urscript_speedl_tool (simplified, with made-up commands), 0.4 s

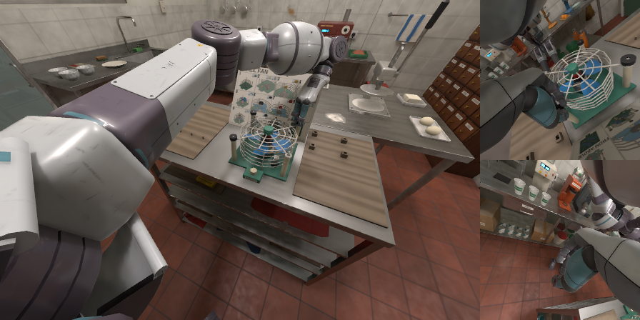R 638 210 -64, 0 100 0, -76 0 -64, 36, tips 21 30 153, 30 86 155, 6 86 155. L 249 351 595, 1 100 -1, 52 0 85, 11, tips 27 -40 152, 34 -68 153, 6 -76 154. Base. Head 45 45. Camera 495, 0 70 71, 100 0 0

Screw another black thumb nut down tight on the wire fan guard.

right: speedl(in_tool([0.000, 0.000, 0.000, 0.00, 0.00, 0.00]), a=5)
right: rq_move(179)
right: set_thumb([0.000, 0.000, 0.000])
right: set_index([0.000, 0.000, 0.000])
right: set_middle([0.000, 0.000, 0.000])
left: speedl(in_tool([0.000, 0.000, 0.000, 0.00, 0.00, 0.00]), a=5)
left: rq_move(217)
left: set_thumb([0.014, 0.053, 0.017])
left: set_index([0.005, -0.043, 0.017])
left: set_middle([-0.003, -0.024, 0.010])
set_base([0.000, 0.000, 0.000])
set_head([0.00, 0.00])
